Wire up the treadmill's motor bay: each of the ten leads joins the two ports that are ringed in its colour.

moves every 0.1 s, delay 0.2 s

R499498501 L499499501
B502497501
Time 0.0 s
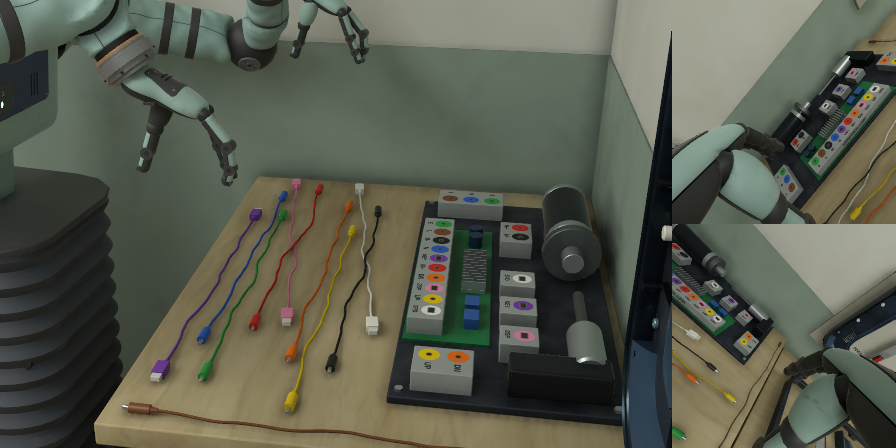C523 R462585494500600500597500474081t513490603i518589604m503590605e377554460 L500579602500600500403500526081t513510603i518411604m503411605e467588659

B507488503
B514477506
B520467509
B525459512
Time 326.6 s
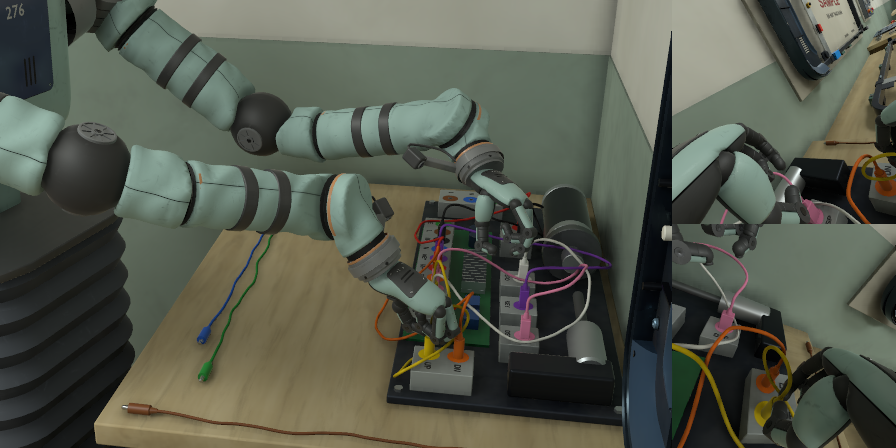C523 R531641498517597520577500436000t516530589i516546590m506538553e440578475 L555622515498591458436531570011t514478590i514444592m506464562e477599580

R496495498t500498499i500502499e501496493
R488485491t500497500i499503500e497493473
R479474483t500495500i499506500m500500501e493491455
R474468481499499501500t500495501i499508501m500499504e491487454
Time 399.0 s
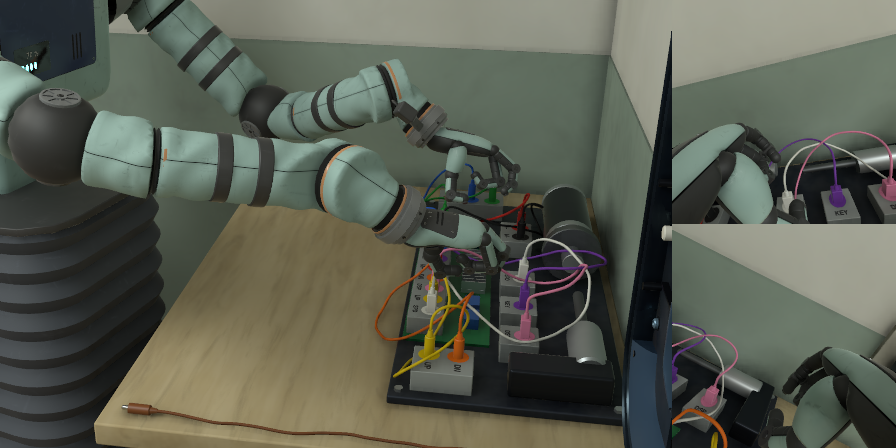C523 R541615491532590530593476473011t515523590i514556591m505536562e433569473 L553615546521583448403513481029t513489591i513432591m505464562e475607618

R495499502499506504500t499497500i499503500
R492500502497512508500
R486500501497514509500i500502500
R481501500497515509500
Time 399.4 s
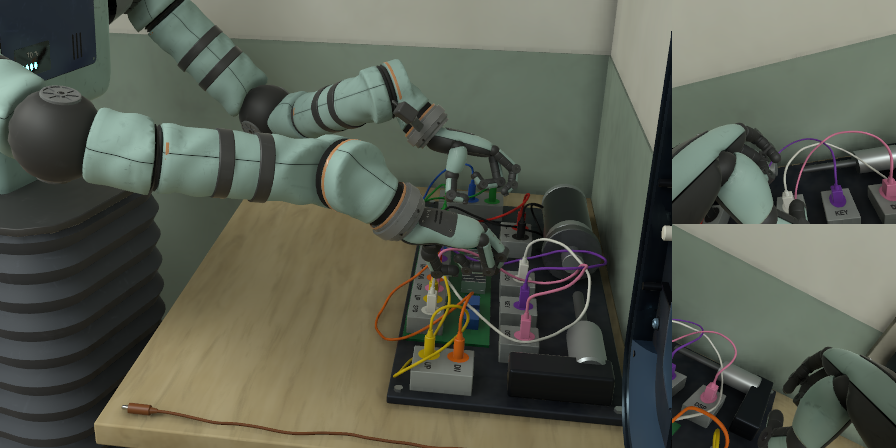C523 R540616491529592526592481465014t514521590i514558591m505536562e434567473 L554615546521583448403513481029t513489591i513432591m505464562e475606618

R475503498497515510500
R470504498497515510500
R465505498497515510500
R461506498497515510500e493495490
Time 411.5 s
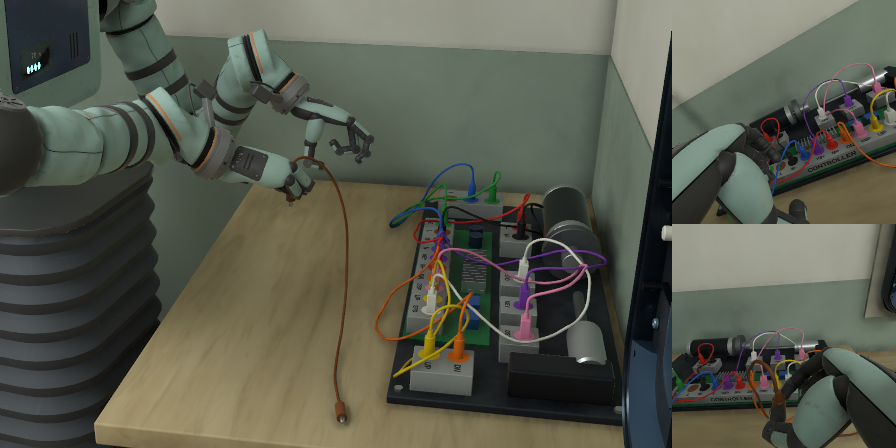C523 R491608540534567567589501454003t515527591i515547592m505538553e433564455 L505615582519594472402515484029t513489591i513432591m505464562e438624640

B504491576
B504490577
B503490577
B503491575
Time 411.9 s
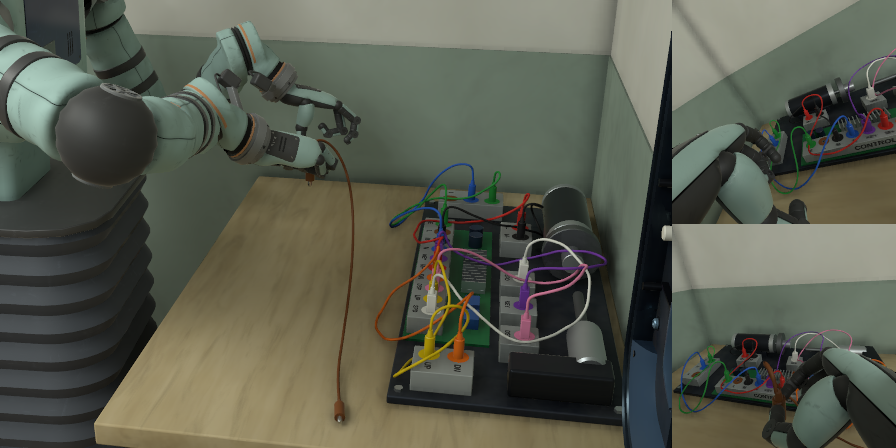C523 R496607559518567572597500475003t515527591i515547592m505538553e459564463 L500615604525594477409515462029t513489591i513432591m505464562e422624644

B504491571
B503492565
B502493558
B502494550
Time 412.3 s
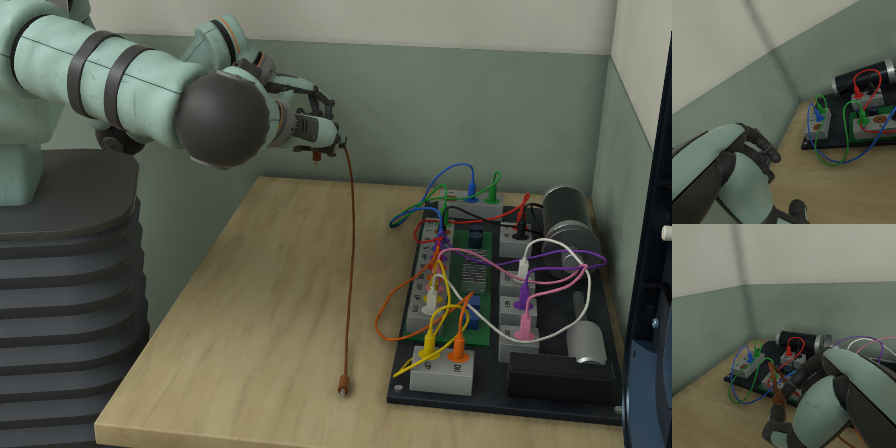C523 R497607579501567575600500498003t515527591i515547592m505538553e482564477 L491615623529594483419515443029t513489591i513432591m505464562e406624646

B502495540
B502496530
B501497519
hold
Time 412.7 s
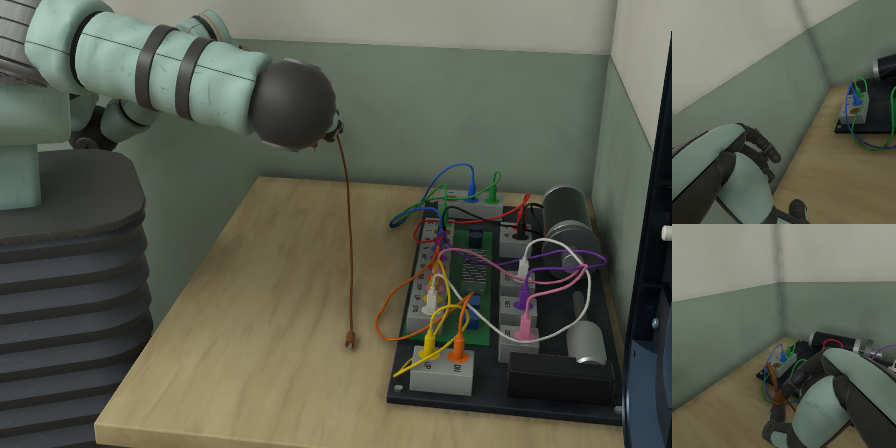C523 R495607592491567574599500512003t515527591i515547592m505538553e493564487 L483615635532594487428515432029t513489591i513432591m505464562e396624645

hold
hold
hold
hold
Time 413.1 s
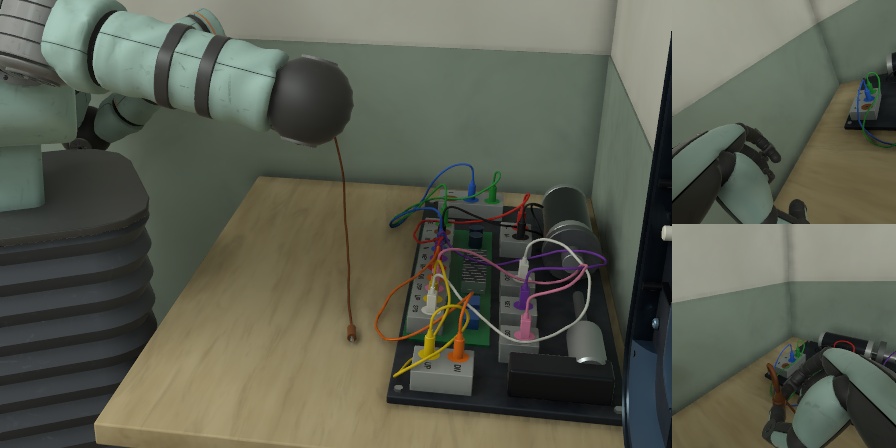C523 R495607593489567574599500514003t515527591i515547592m505538553e495564488 L482615636532594488430515430029t513489591i513432591m505464562e395624645

hold
R520500498500497500500e496503491 L509495498503507501500
R541502497500495500500e494505485 L521492495506513502500
R549507496500495500500e496501489 L534493492506515502500
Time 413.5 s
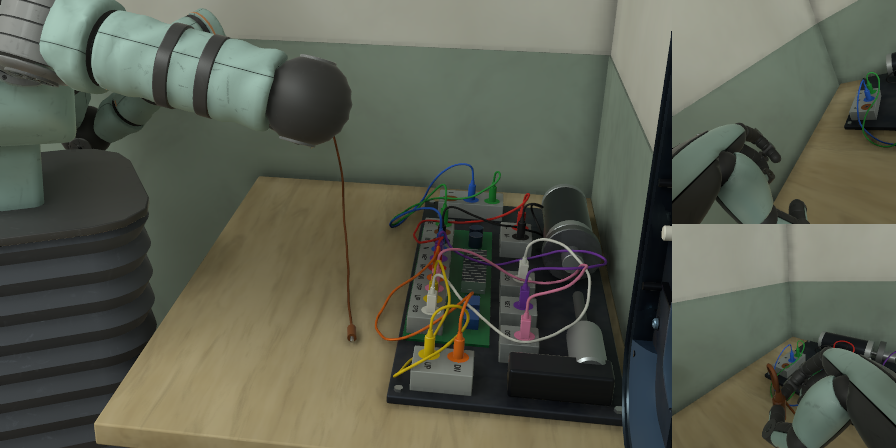C523 R498608593488567573599501516003t515527591i515547592m505538553e494564487 L483615636531594488427516434029t513489591i513432591m505464562e397623646

R549512495500496500500e500497498 L544496491506515501500
R550511496501497499500e503493504 L548499491506514501500
R549510496500497499500 L548501491505512501500
R548507496500497499500 L548501490504512501500
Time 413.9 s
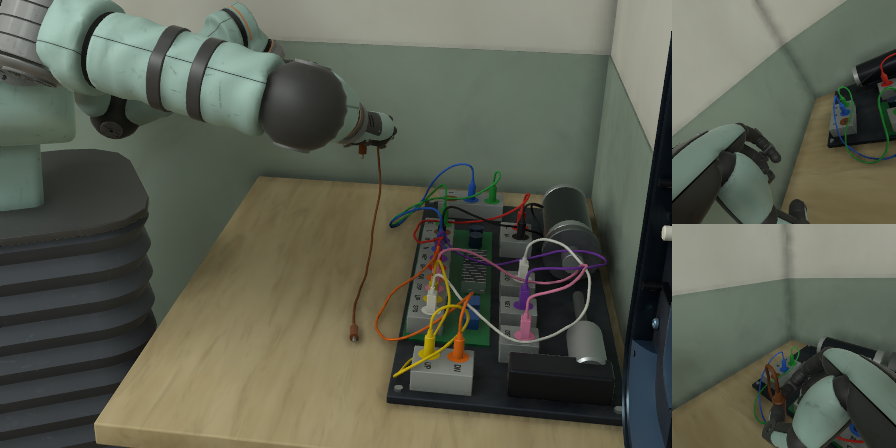C523 R520613592483566573597501522003t515527591i515547592m505538553e494563485 L501614633525596492414519453029t513489591i513432591m505464562e412615652

R545509496500497499500 L548502489504512500500
R537521497500498499500 L547505489505513500500
R528534498500498500500 L546507490506514501500
R518543499500499500500 L537508493506515501500
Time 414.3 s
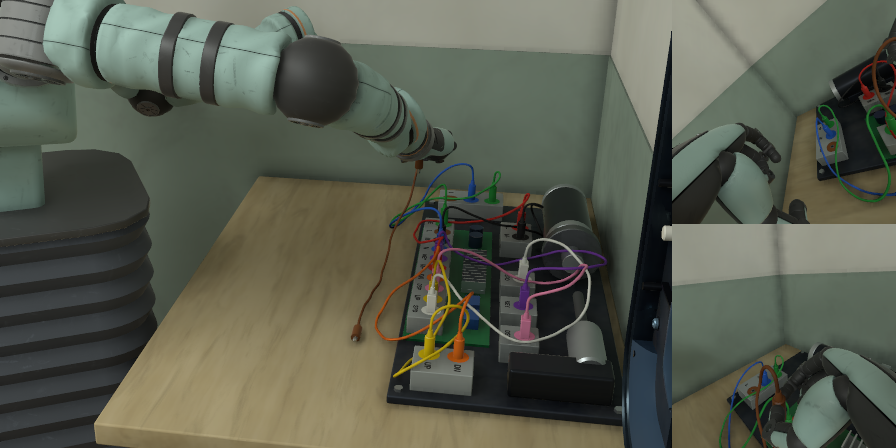C523 R540619591480567572596500527003t515527591i515547592m505538553e496560493 L523616628522598494406519471029t513489591i513432591m505464562e427604652

R511543499 L525509495506515500500
R504527499 L512505497504509500500
R499508500
Rt503520487i505481486
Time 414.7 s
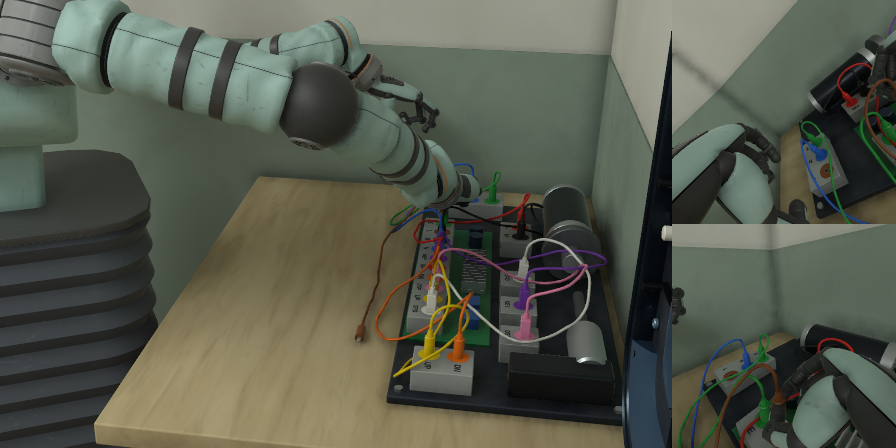C523 R546636590479566572596500529003t515527591i515547592m505538553e496570501 L535620626519598499402518491029t513489591i513432591m505464562e436596651

hold
hold
hold
R498499501 L500499501
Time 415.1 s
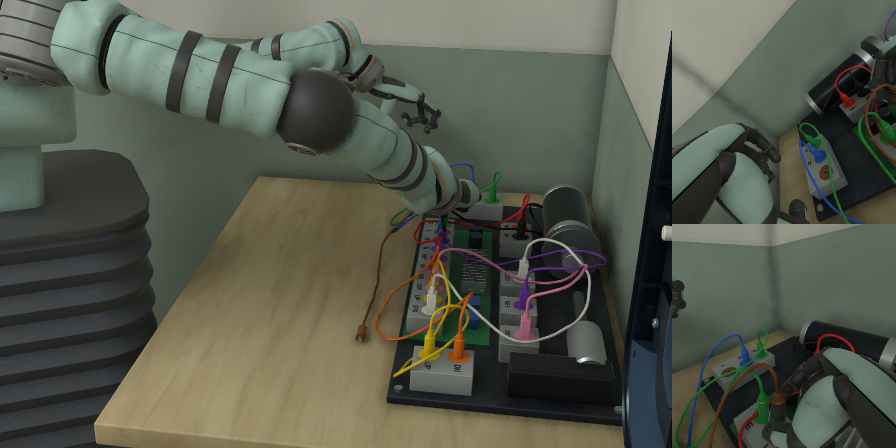C523 R546636590479567572596500528003t515527591i515547592m505538553e496570501 L535620626519598499402519491029t513489591i513432591m505464562e436596651

R498499501 L500500501
hold
hold
L498498500
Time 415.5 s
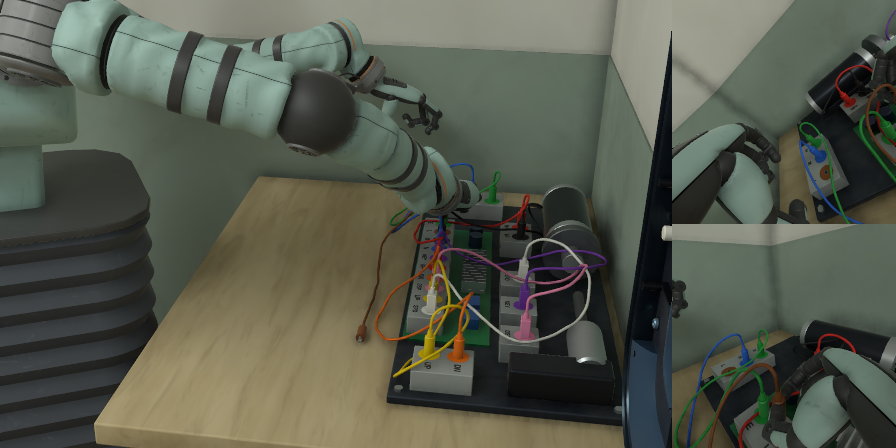C523 R546636590479567571596500528003t515527591i515547592m505538553e496571501 L535620626519598499402519491029t513489591i513432591m505464562e436596651

hold
R498501500500500498500
R498505500499500496500
R498506500499500496500
R499505499
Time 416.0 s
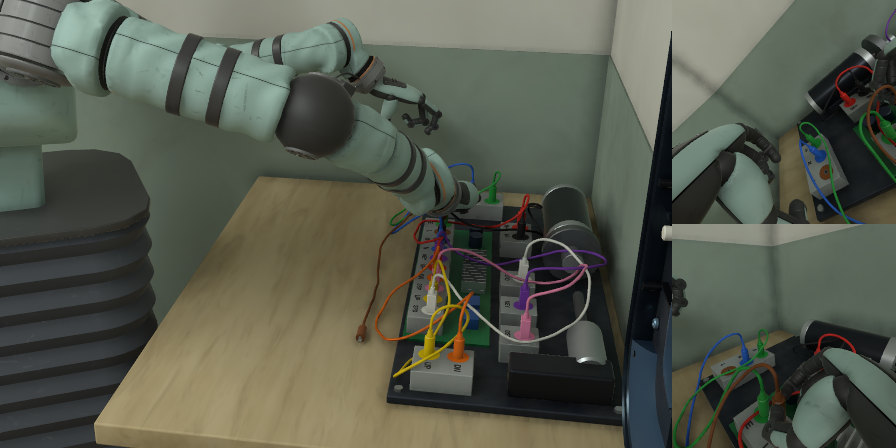C523 R546638591481568571596498528003t515527591i515547592m505538553e495573500 L535620626519598499402519491029t513489591i513432591m505464562e436596651

R499505499
R499504499
R498503499
R498502499
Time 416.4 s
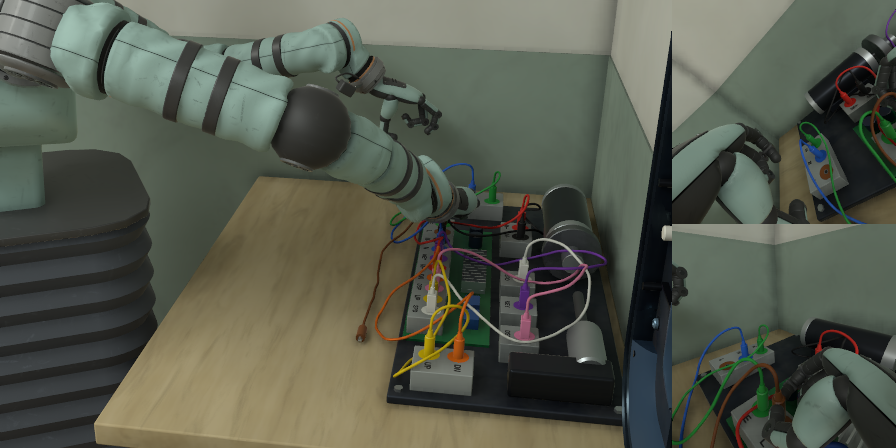C523 R546640591482569570596496529003t515527591i515547592m506538553e494575501 L535620626519598499402519491029t513489591i513432591m505464562e436596651

hold
R499501499
hold
hold
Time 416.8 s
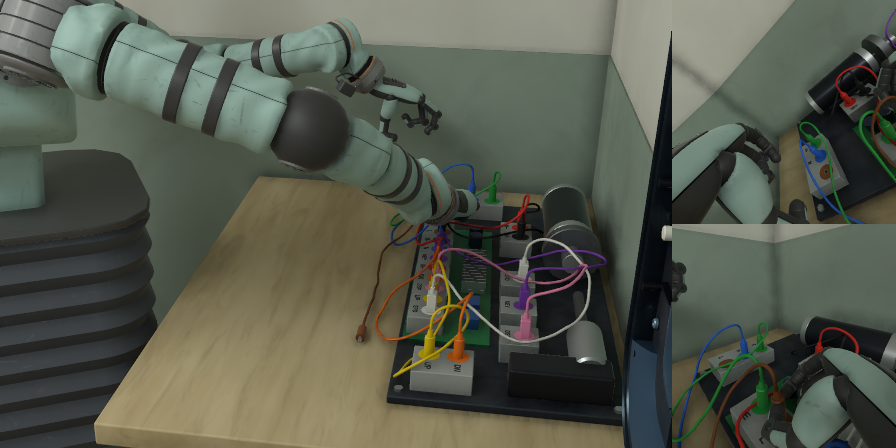C523 R546641591482569570596496529003t516527591i515547592m506538553e494576501 L535620626519598499402519491029t513489591i513432591m505464562e436596651

hold
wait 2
R498502499505500499500t503527480i507475478
R498504498509500499500t503530477i507474475
R499505497507500499500t503530476
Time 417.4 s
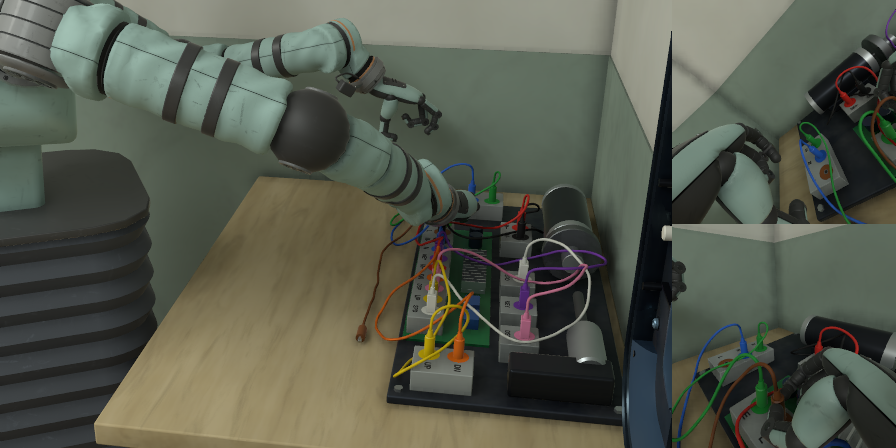C523 R546641591482567572596495529003t516527591i515547592m506538553e493578501 L535620626519598499402519491029t513489591i513432591m505464562e436596651

R499506498i507473474
hold
R499505500t503530475
hold
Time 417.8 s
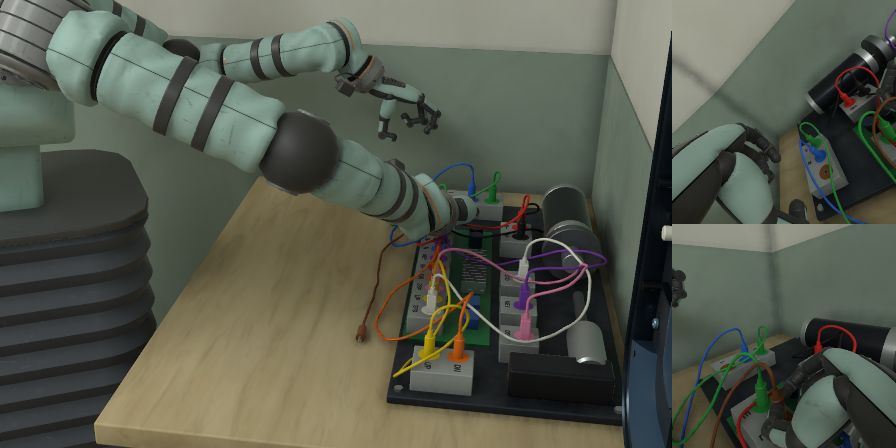C523 R546642590482563576596492528002t516528591i516547592m506538553e492582500 L535620626519598499402519491029t513489591i513432591m505464562e436596651

hold
R499501500t503530476
R498499500t502524483i505478482m500499502
R498498500t499510494i501493494m500500505
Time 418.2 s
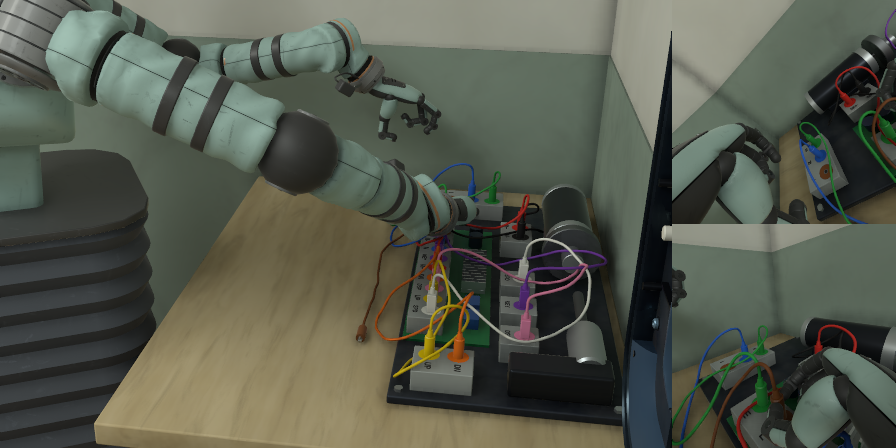C523 R546642590482563576596493528002t517528592i516547593m506538553e492582500 L535620626519598499402519491029t513489591i513432591m505464562e436596651

R499498500500500499500t498499499i499505499m500498507
R498497501494500498500t498497499i499507499m500499505
R498495501487501498500i499507499m500500504
R498494501484501498500t499497500m499500504
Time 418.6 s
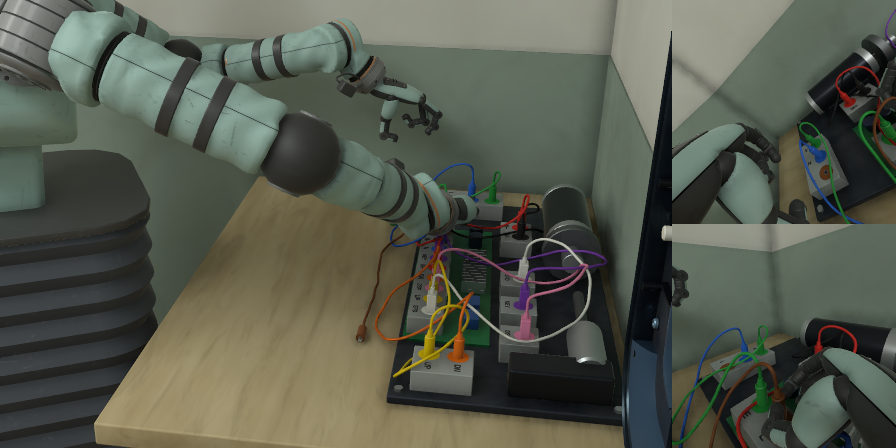C523 R546642590483566573596493529004t515527591i515551592m506536559e492580499 L535620626519598499402519491029t513489591i513432591m505464562e436596651

R498494502484501497500t500499500i500501500m499500505
R498494502483500497500i500499501e510464522
R497494501483500497500m500501503e510461529
R498494501483501497500e506463531
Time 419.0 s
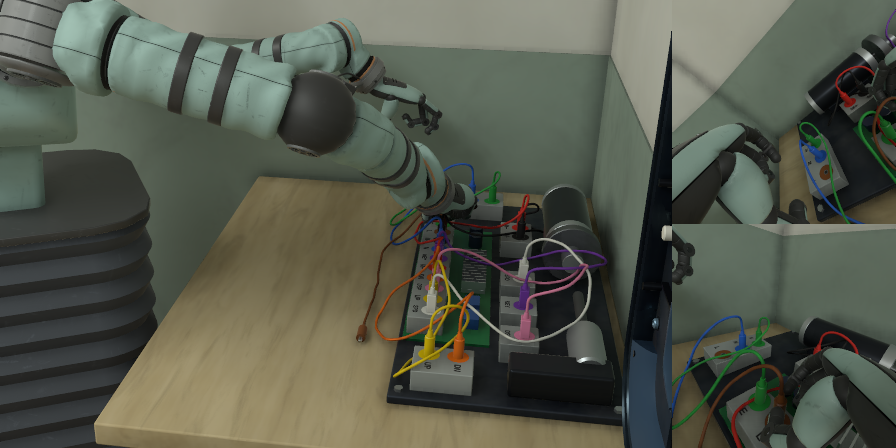C523 R545641590487582555596496529008t515525591i515555592m505536564e497567505 L535620626519598499402519491029t513489591i513432591m505464562e436596651

R498494501483501498500m500500499
R498494502483501498500
R498495501484501497500
R498496500490500498500m500500498
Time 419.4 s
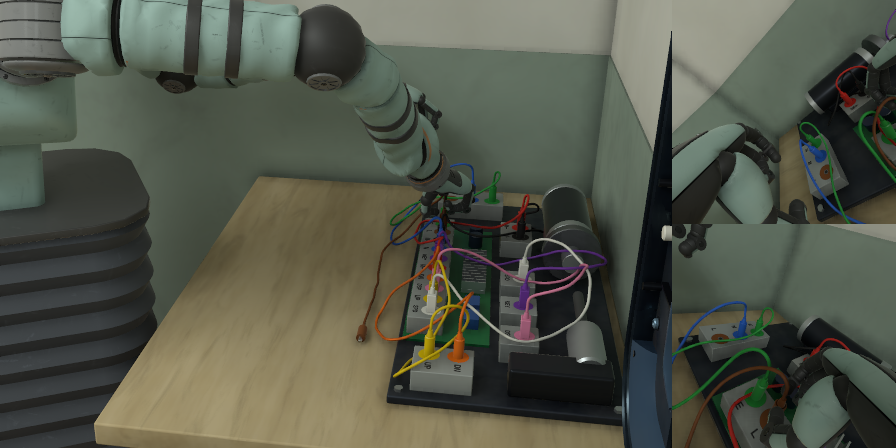C523 R546639590491594533596499528008t515525591i515554592m505537564e498553518 L535620626519598499402519491029t513489591i513432591m505464562e436596651

hold
hold
hold
hold
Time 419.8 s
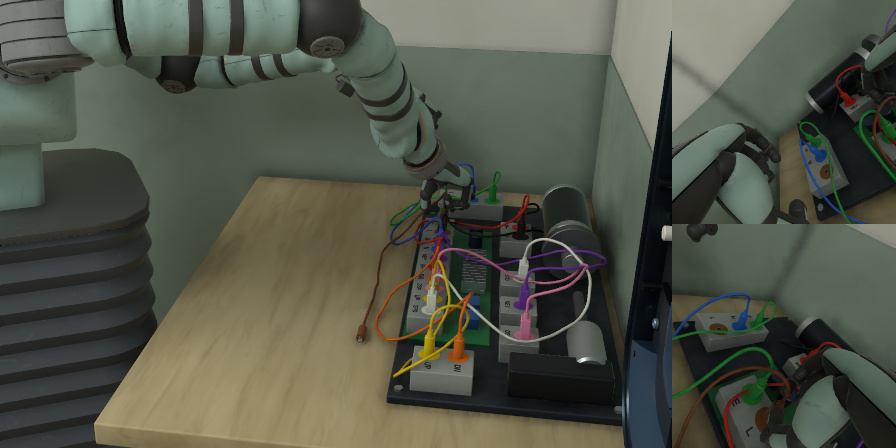C523 R546638590493597525596500528008t515525591i515554592m505537562e498549523 L535620626519598499402519491029t513489591i513432591m505464562e436596651

hold
R497498500
hold
hold
hold
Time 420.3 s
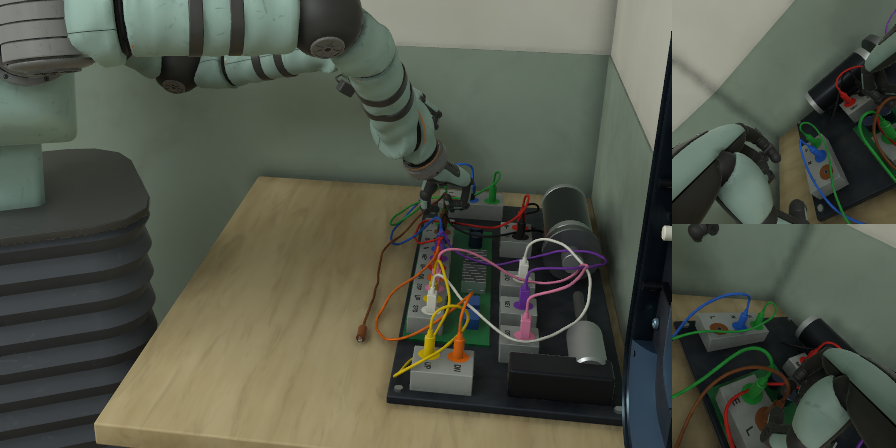C523 R545638590493597525596500528008t515525591i515554592m505537562e498549522 L535620626519598499402519491029t513489591i513432591m505464562e436596651

R500499500t500504500i501494500
R501499501
Rt500504500
hold
R499498499t500502500
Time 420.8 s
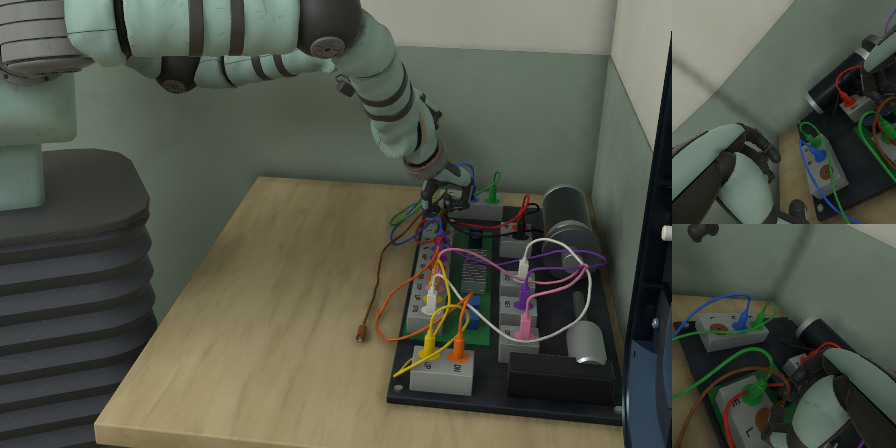C523 R546639590493597525596500528002t515528591i516549592m505536562e498549523 L535620626519598499402519491029t513489591i513432591m505464562e436596651

Rt500500499i500497499
Rt501505497i501493496m500500498
Rt500501500i500501500m500500501
Rm500500501
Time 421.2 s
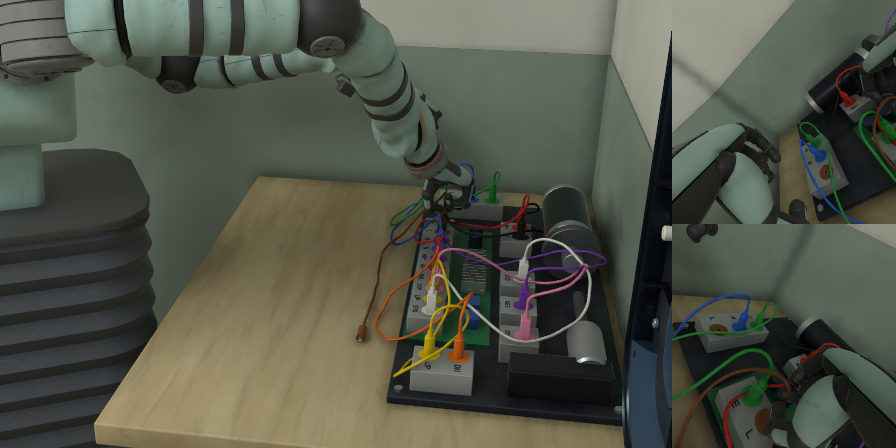C523 R546638590493597525596500528000t515530590i516547592m505536562e498549523 L535620626519598499402519491029t513489591i513432591m505464562e436596651

hold
hold
R498499499
R497501498
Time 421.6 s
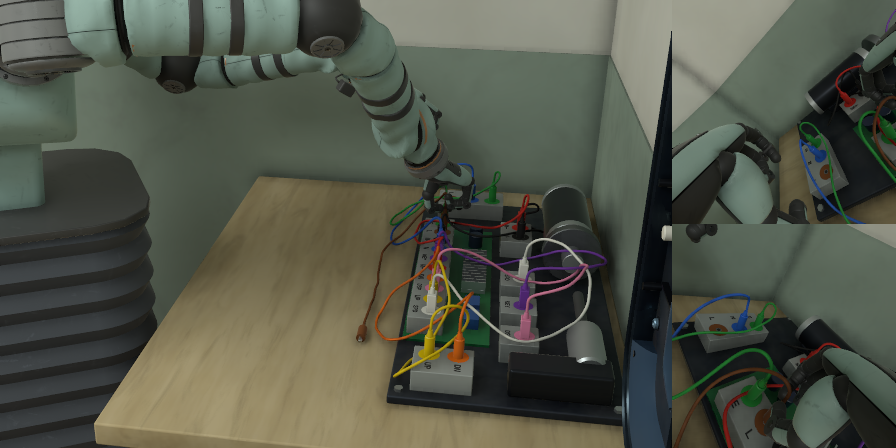C523 R546638590493597525596500528000t515531591i516548592m505536562e498549523 L535620626519598499402519491029t513489591i513432591m505464562e436596651

R497501498
R497501499
R497503499
R497505499
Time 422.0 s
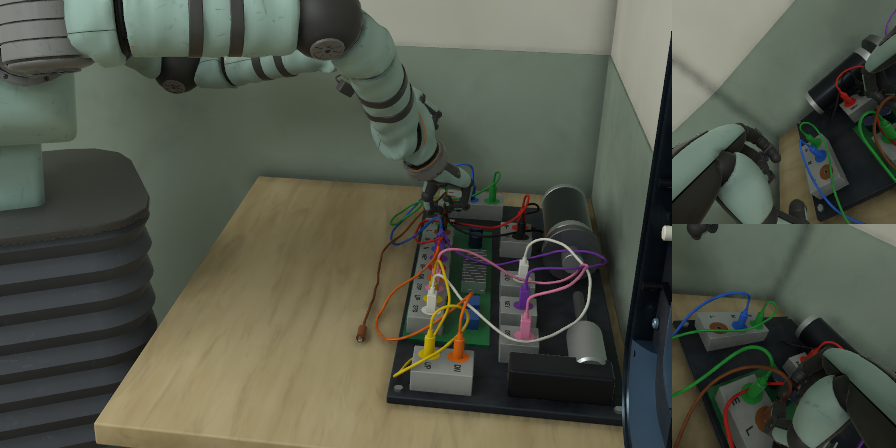C523 R546639590493597525596500528000t515531590i516549592m505536562e498550523 L535620626519598499402519491029t513489591i513432591m505464562e436596651

R498507499
R499509500
R499510500t500501500i500498500
R499508500t500505498i500494498m500500498
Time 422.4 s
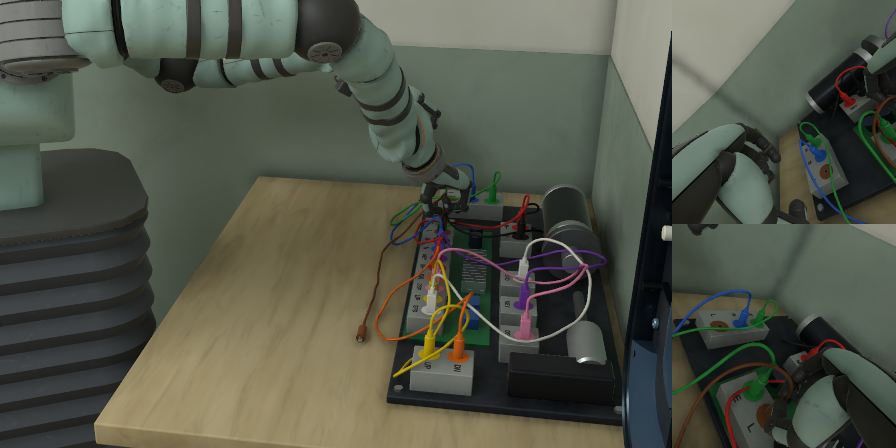C523 R545640590493597525596499528000t515531589i516548591m505536562e498551523 L535620626519598499402519491029t513489591i513432591m505464562e436596651

Rt501510496i502491496m500500497
Rt501513494i502488494
Rt501514493i502487493m500500497
hold
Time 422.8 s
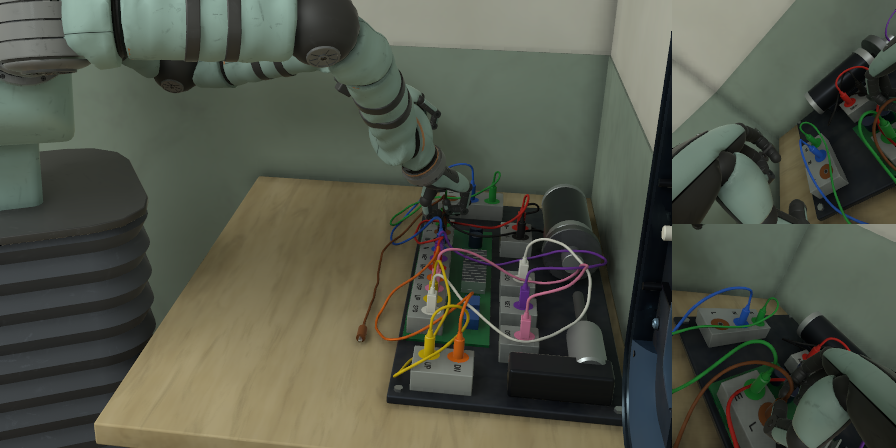C523 R545641590493597525596499528000t516531589i518548590m505537560e498552523 L535620626519598499402519491029t513489591i513432591m505464562e436596651

Rm500500497
hold
R499506499t501511496i501490495
R499502499t501504499i501496499m500500501
R499498499t500499500i501500500
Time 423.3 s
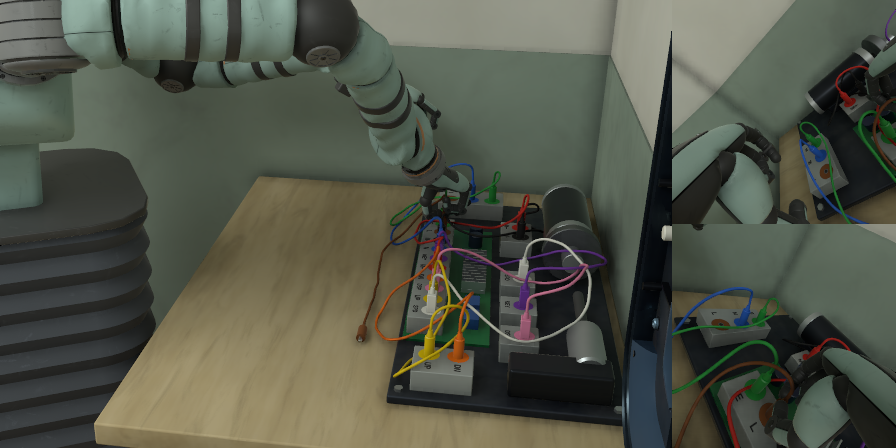C523 R545641590493596525596499528000t515531589i516548590m505537557e498552523 L535620626519598499402519491029t513489591i513432591m505464562e436596651

R499498499t500498500i500501500
R499494499t500497500i500503500
R499477494500500499500t500497500i500504500
R499460489t500495501i500506500m500500501e500465491
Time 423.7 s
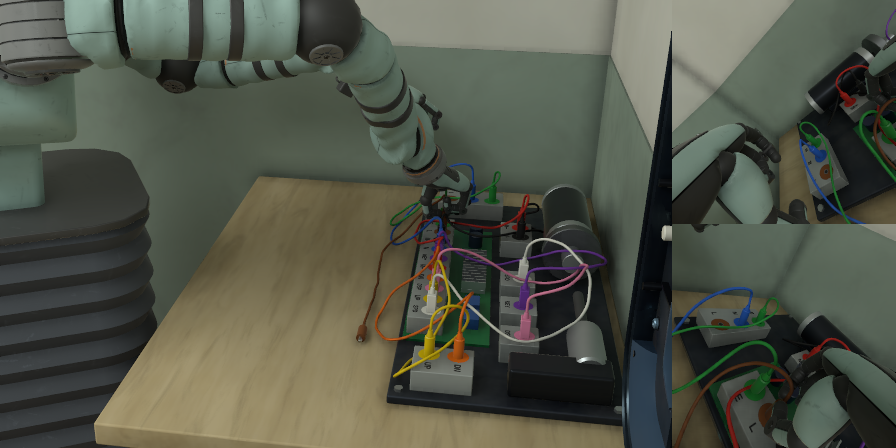C523 R546641590493597525596500528000t515530589i516548591m505537558e498550522 L536621626519598499402519491029t513489591i513432591m505464562e436596651

R498457481t500495501i499505501m500500503
R496462476498501500500i499504501m500500503
R491473476492503499500i499502501m500500503e495471487
R486486477487505499500t500498501e496481494
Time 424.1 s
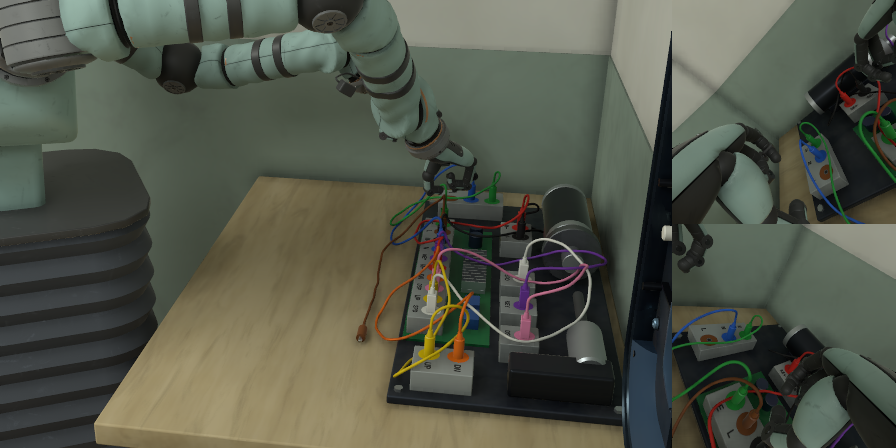C523 R546625584494597525596499528008t514525590i516554591m505536560e497535514 L535620626519598499402519491029t513489591i513432591m505464562e436596651

R481495474485507500500i499501500e497487496
R477498469485508500500m500500501e498491493
R474501463485508500500e498493489
R472503460486508500500e499498484
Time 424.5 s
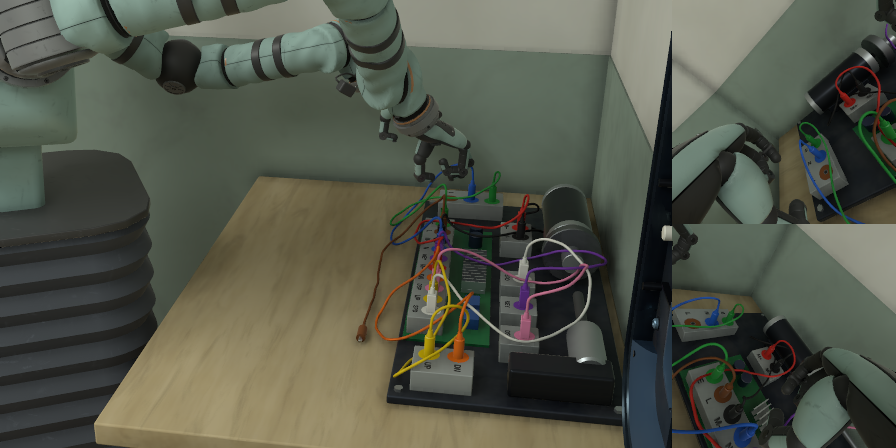C523 R540620572497600508598501520011t514523590i515556592m505536562e496528510 L535620626519598499402519491029t513489591i513432591m505464562e436596651

R472502459487508500500
R473500458488507500500e497495485
R473500458488507500500e497498483
R473501459487507500500e498502484
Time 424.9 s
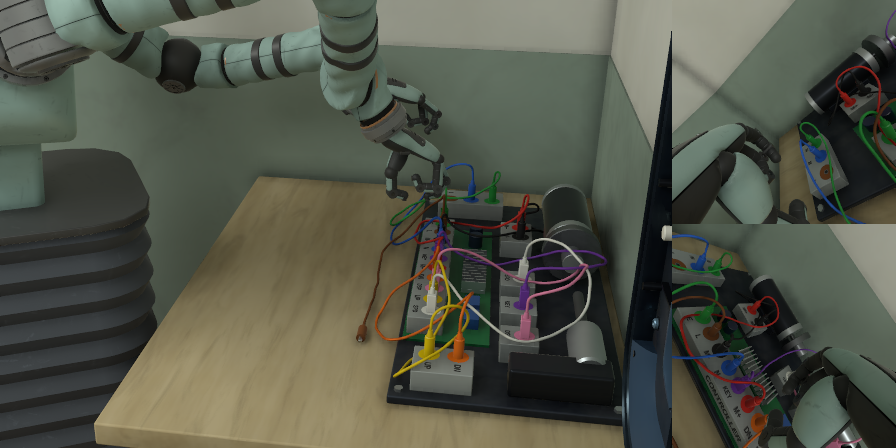C523 R529621555498599489600503508011t514522591i514556592m505536562e495526502 L535620626519598499402519491029t513489591i513432591m505464562e436596651

R474506460487508500500e500507488
R476514463487508500500e504516493 Le501496502
R480527470487507500500e508528500
R485538477488507500500e510540506
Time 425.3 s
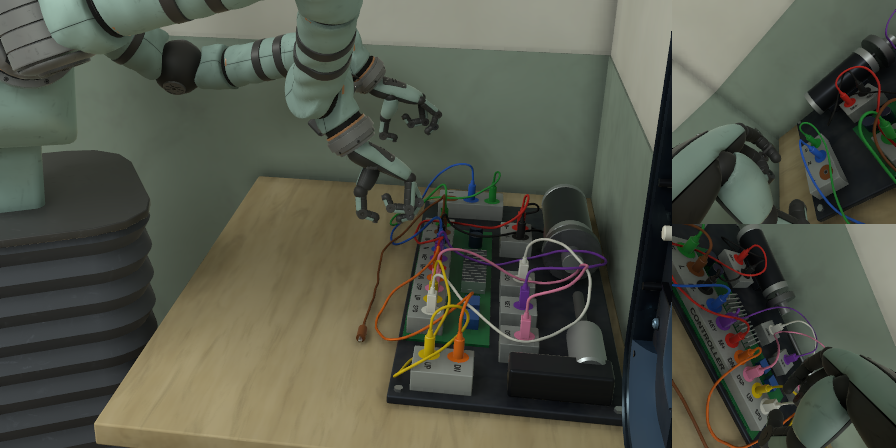C523 R518623537497596472600503496011t514522591i514556592m505536562e495529496 L535620626519598499402519491029t513489591i513432591m505464562e436596651

R489544485489507500500e510543516
R492543491490506500500e507542524
R496526496494503499500
R497507499498501499500
